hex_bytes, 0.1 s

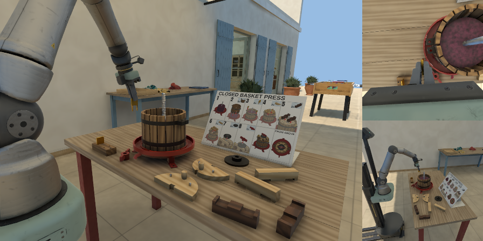R -211 114 921, 20 95 23, 75 0 -66, 5. Base. Camera 361, 0 23 97, 100 -1 0

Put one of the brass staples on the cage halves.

8D18637D7800800800FFF800800800
